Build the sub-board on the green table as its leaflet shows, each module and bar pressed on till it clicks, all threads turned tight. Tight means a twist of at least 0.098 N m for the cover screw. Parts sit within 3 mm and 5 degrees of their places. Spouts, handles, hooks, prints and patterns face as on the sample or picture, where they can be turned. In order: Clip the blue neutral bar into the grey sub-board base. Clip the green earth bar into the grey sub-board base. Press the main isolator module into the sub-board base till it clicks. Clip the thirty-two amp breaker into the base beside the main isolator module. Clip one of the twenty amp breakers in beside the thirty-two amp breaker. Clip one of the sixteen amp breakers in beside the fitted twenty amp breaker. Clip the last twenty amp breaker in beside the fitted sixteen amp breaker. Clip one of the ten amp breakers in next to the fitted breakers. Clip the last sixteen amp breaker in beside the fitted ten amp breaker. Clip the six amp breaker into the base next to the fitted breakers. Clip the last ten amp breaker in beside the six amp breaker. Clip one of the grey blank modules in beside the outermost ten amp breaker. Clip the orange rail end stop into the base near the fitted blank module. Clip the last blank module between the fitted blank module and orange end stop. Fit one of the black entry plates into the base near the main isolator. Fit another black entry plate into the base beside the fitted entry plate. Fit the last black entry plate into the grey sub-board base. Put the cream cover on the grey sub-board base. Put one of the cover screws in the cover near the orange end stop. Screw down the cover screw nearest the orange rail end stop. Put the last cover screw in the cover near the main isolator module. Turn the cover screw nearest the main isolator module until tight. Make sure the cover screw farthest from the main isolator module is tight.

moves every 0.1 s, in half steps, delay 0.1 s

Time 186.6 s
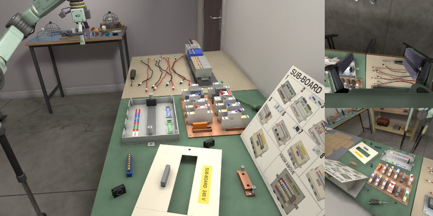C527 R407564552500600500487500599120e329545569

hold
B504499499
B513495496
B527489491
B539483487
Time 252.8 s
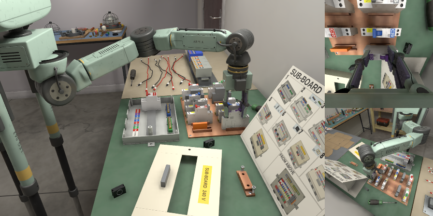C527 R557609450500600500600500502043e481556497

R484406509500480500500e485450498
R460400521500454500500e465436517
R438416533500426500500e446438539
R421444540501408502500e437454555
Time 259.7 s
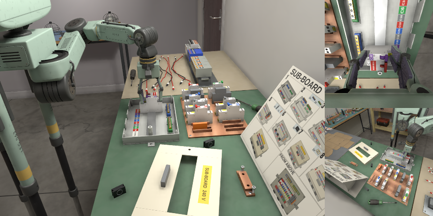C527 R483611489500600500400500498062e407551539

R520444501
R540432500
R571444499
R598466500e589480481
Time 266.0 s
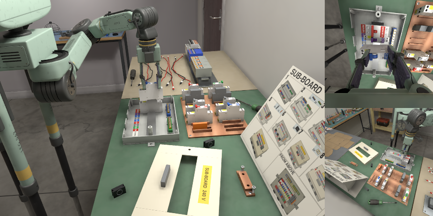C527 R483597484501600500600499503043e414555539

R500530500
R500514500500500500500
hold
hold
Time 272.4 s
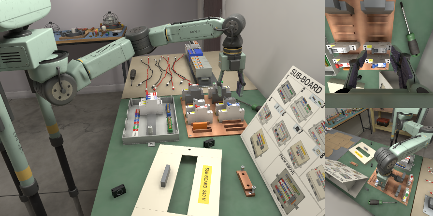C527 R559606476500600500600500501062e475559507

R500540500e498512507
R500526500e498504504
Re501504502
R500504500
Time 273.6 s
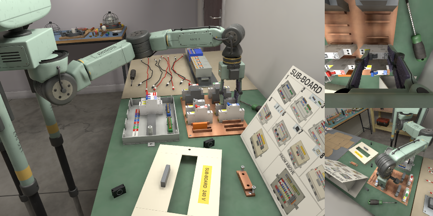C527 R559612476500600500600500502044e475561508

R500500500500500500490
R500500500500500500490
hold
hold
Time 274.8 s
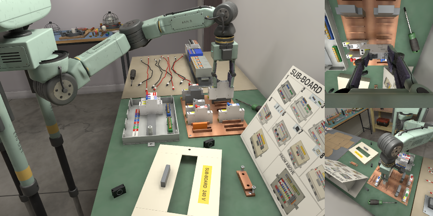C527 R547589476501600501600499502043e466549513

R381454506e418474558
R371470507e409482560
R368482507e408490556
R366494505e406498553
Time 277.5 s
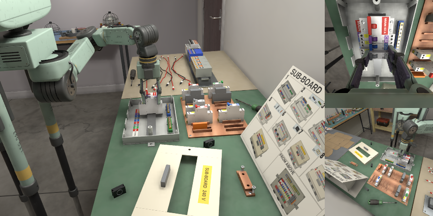C527 R483609480500600500600500502043e417561541

R500516500e494500502
R499518498e496500501
R499520498e498504501
R500526500e500514503
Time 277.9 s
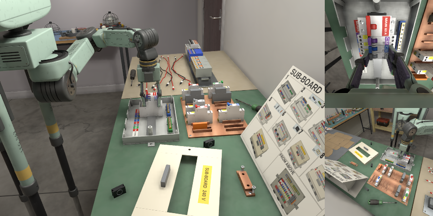C527 R483611480500600500600500502043e417561541

R500532500
R500536500
R500540500
R500540500
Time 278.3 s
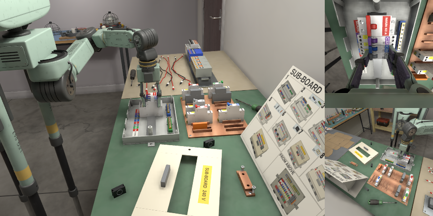C527 R483612480501600500600499502044e417562541

hold
R500538500
hold
R500536500
R500522500
R500510500498500501507
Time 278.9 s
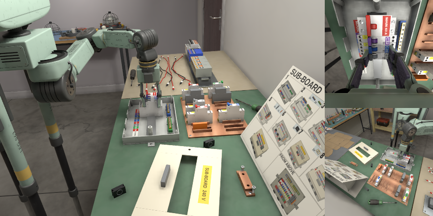C527 R483612480501600500600499502044e417562541

R500502500
R500496500
hold
hold
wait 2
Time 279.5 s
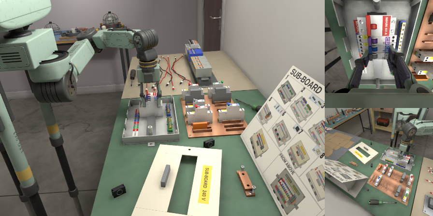C527 R483612480500600500600500502044e417562541

R500496500500500500518
hold
hold
hold
hold
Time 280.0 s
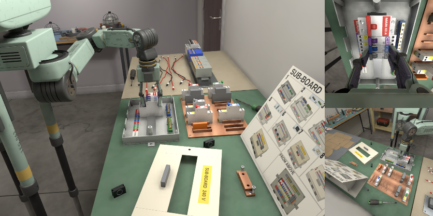C527 R483611480501600500600499502059e417562541

hold
hold
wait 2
R500484500
R504464499e503476495
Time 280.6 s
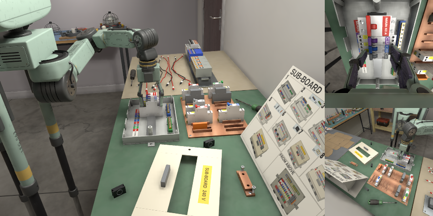C527 R483610480500600500600500502062e417561541

R522440494e522462489
R546428489e547454481
R579438481e577460473
R609454476e602466462
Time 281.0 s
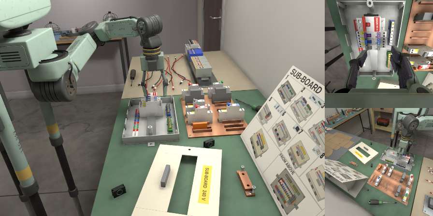C527 R492597478500600500600500502062e426553537

R627470472e612474452
R631482471e610482447
R630492469e606492442
R633496469e604496436
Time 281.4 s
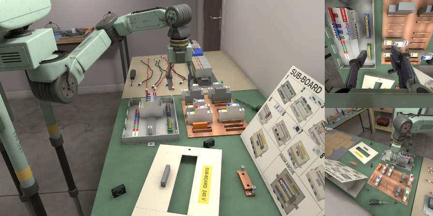C527 R519592472499600500600501502062e449549526

R631502471e598502430
R629506472e593506424
R627512472e586510419
R615520474
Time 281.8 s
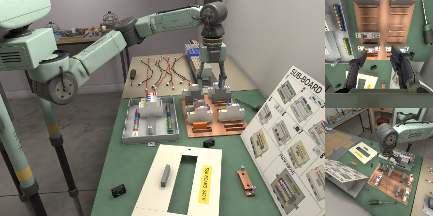C527 R545593466499600500600501502062e469550510

R591534479
R560544487
R530536495
R511524501
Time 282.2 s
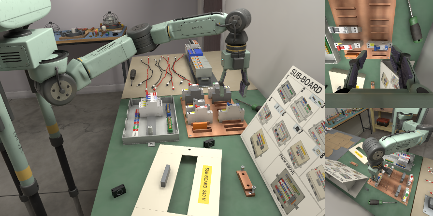C527 R559600462499600500600501502062e479555500

R503512503
hold
hold
hold
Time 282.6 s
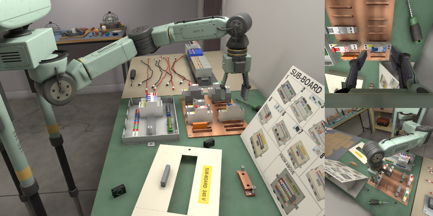C527 R560601463500600500600500502062e479556500

R500512500
R499526498
R499542498e501516507
R500546500e501516507
R500540500e498512507
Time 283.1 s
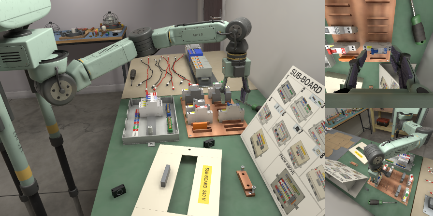C527 R559607462500600500600500502062e479559502

R500528500e501514504
R500512500e501506502
hold
hold
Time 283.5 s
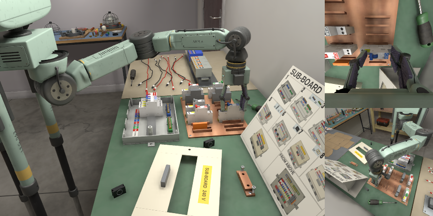C527 R559612462500600500600500502062e479560502

R500500500500498500460
R500500500500498500460
R500500500500500500460
R500500500500500500460
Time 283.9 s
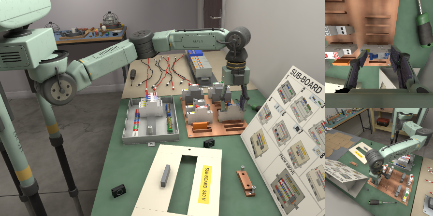C527 R559612462500600500600500502054e479560503

R500500500500500500460
R500500500500500500460
R500500500500500500490
R500500500500500500490
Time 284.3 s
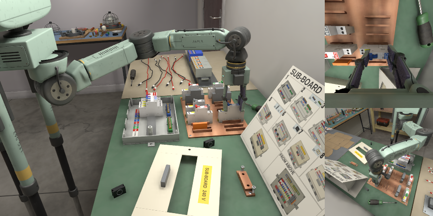C527 R559612462500600500600500502044e479560503

R500500500500500500490
hold
hold
hold
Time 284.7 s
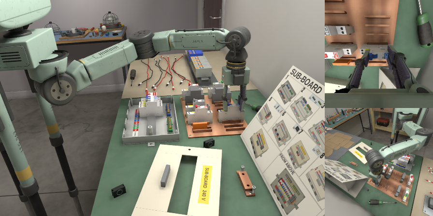C527 R559612462500600500600500502044e479560502

R498484501
R496462501
R484426503
R470402505e481450506
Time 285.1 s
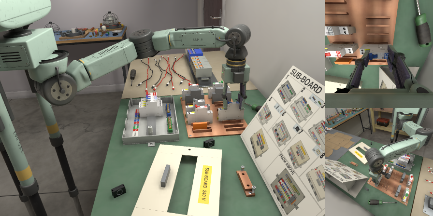C527 R559607462500600500600500502043e478557503

R443396510e461444526
R416408513e445448543
R394434518e429464562
R382458520e420474567
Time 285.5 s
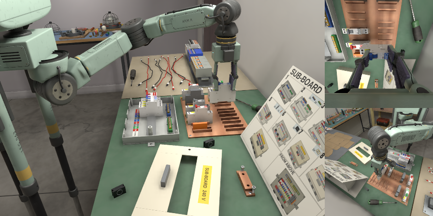C527 R545587465502600500600498502043e467547511

R374480523e414484569
R370494521e409492566
R367504521e405502564
R367512521e402510559
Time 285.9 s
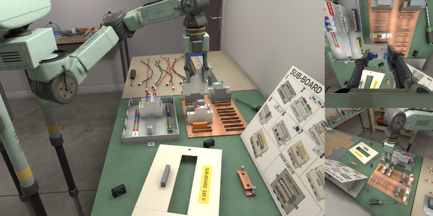C527 R519583469502600501600498502043e447544525

R370520521498500504500e401516554
R377530520e405524546
R390548517e414534541
R414562514e430540532
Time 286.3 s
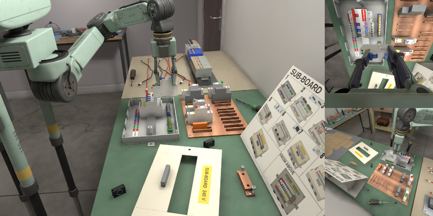C527 R493588473501600500600499502043e427549535

R448564508e457536521
R479556503e484530512
R497536500
R500518500
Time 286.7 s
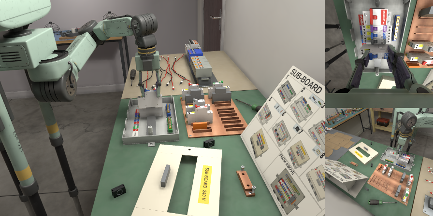C527 R483601475500600500600500502043e421555539

hold
hold
hold
R500504500
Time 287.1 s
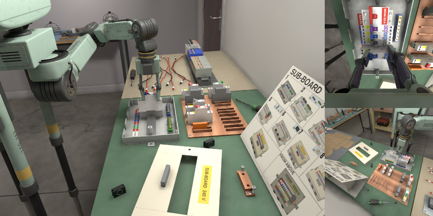C527 R483602475500600500600500502043e421556539

R501508502
R500514503
R500518503
R500522503
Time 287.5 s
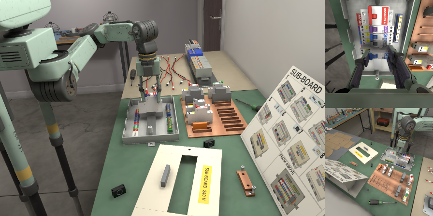C527 R483605475500600500600500502043e421558539

R498524501
R498522501
R498520501
R498516501e496502501
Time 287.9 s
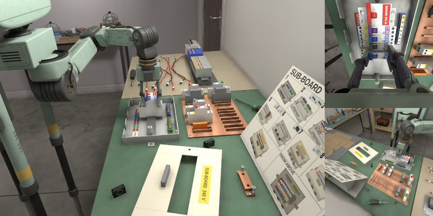C527 R483610475500600500600500502043e421561540

R498516501
R498516501
R499520498
R499526498
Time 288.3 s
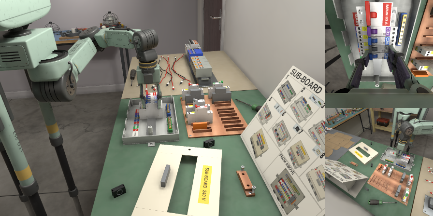C527 R483611476501600500600499502043e421561540

R499532498
R500536500
R500540500498500501500
R500540500
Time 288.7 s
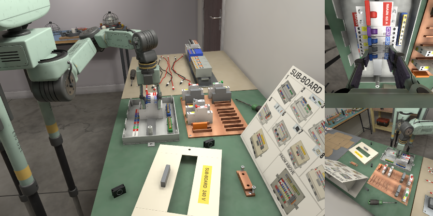C527 R483612476501600500600499502044e421561540

hold
R503502500500500500500
hold
hold
hold
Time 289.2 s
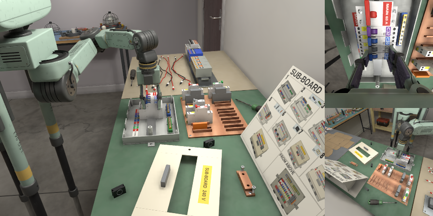C527 R483612476501600500600499502044e421562540

hold
R503506500
R503508500498500501507
R503506500
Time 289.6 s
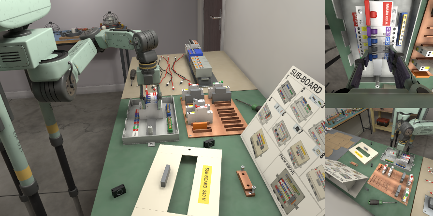C527 R483612476500600500600500502044e421562540

R503500500
hold
hold
R503500500500500500518
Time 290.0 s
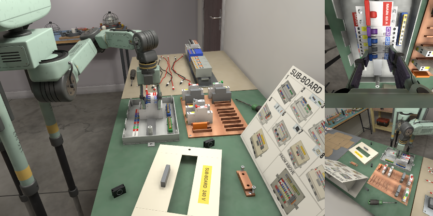C527 R483612476500600500600500502044e421562540

hold
hold
hold
hold
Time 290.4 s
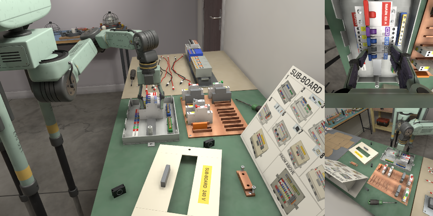C527 R484612476500600500600500502062e421562540

hold
R500484500
R503466503e499478496
R515444514
R533434529
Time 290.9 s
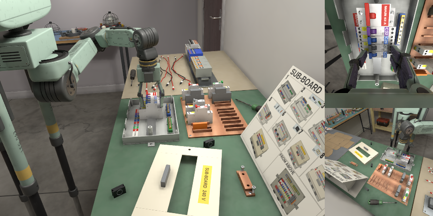C527 R484607476500600500600500502062e421558539

R560440551
R582456569e519464486
R592472579e521454482
R595480584e535472483
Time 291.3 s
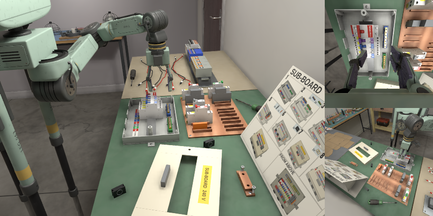C527 R497596488500600500600500502062e425552537

R598490585e546496486
R598498585e553504485
R591508580e555508484
R587516575e555514484
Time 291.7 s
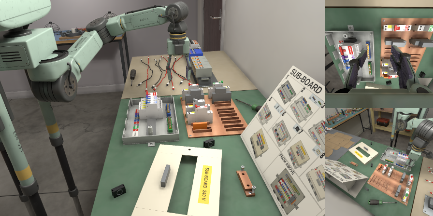C527 R517593505499600499600501502062e436552534

R564532555502500499500e543520489
R542540535
R520534517
R507522505
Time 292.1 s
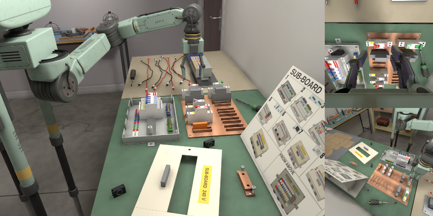C527 R529600515499600499600501502062e442556532

R500510500
hold
hold
hold
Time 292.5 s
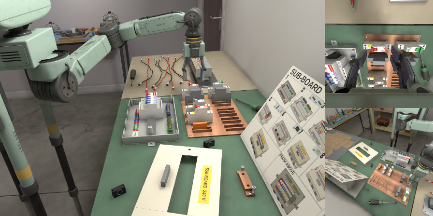C527 R529601515500600500600500502062e442557532

R498512501
R498526501
R500542500
R499548498e497516505
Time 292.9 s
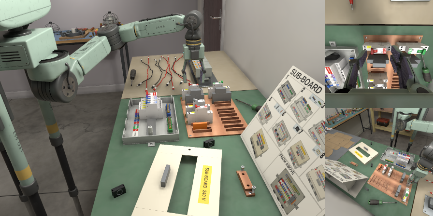C527 R529606515500600500600500502062e442560533

R499540498e494514505
R500524500
R500512500
hold
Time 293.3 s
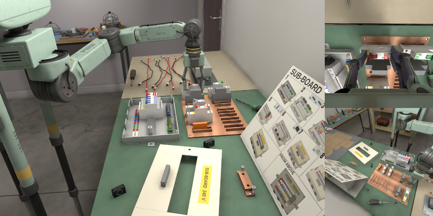C527 R529612515500600500600500502062e441562534

hold
R500498500500500500460
R500498500500500500460
R500500500500500500460
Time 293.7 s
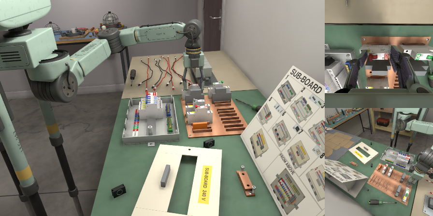C527 R529612515500600500600500502054e441562534

R500500500500500500460
R500500500500500500460
R502500499500500500490
R502500499500500500490
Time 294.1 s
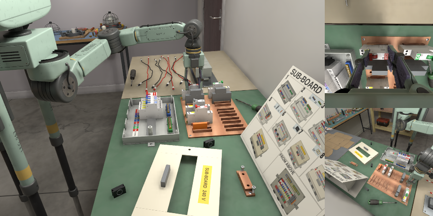C527 R529612515500600500600500502044e441562534

R500500500500500500490
hold
hold
R500484500
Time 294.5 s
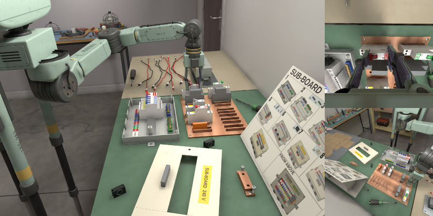C527 R529612515500600500600500502043e441562534

R499466498
R495432494e501464492
R487410488e494450490
R465406466e479450494
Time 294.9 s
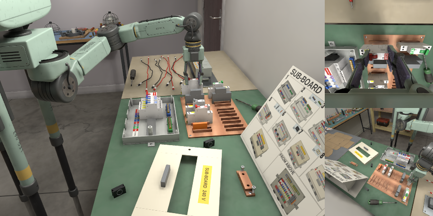C527 R528600514500600500600500502043e441555533

R443424444e467462502
R424446425e456468507
R416466419e451472508
R412478415
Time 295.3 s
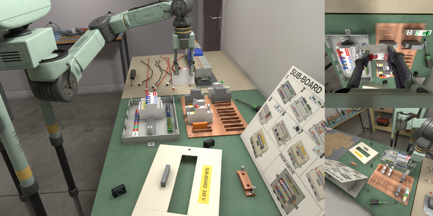C527 R514588500501600501600499502043e432548534

R412482415
R412486415e464482502
R412492415e467478499
R414508416e474488501
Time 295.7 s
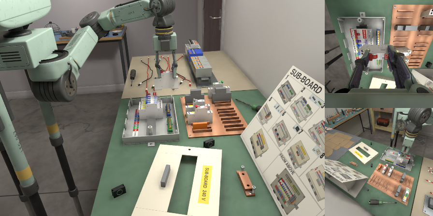C527 R495585482501600501600499502043e424544534

R426528427e483498504
R448554450e491514508
R474570473e498524510
R489572488e501528510
